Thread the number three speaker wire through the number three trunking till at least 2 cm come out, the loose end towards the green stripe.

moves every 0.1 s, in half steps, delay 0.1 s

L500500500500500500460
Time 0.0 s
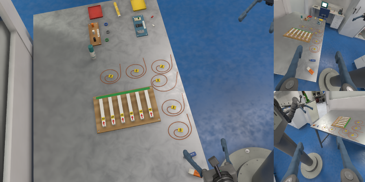C558 R604763483449543426420506559124e698786504 L537771349480547586596493526124e607792262

L499504508500500500460
L497508520500502502460
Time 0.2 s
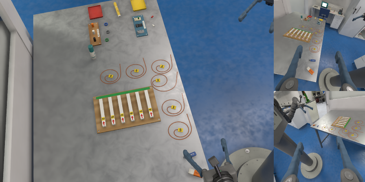C558 R604763483449543426420506559124e698786504 L537771349480547586596493526124e607792262

L495520544498506504500
L493532573499510508460
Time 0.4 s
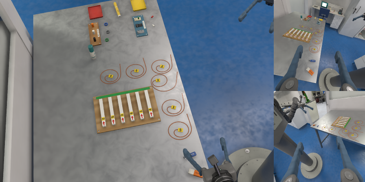C558 R604763482449543426420506559124e698786504 L536772352481547586597494525100e606792263

L493544599499512512460
L492550615499514514470e451524540
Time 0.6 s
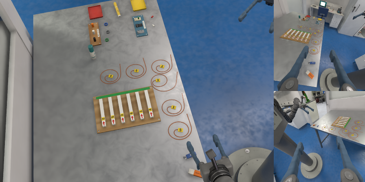C558 R604763482449543426420506559124e698786504 L535776360483547587598497521066e603793265

L491554623497514514500e443526548
L489556625497514514500e440528556
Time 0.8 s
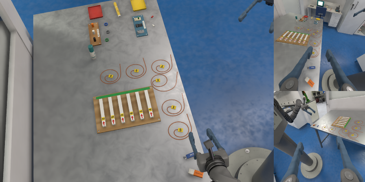C558 R604763482449543426420506559124e698786504 L535779368484547587598500518052e601794266

L489556625497514514500e440530564
L489556625499514514500
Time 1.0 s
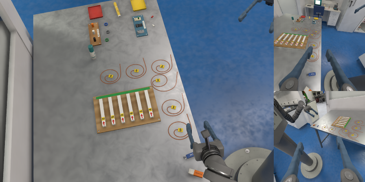C558 R604763482449543426420506559124e698786505 L534785382487547587599505512052e592798274

L489556627499514514500
L489556627499514514500
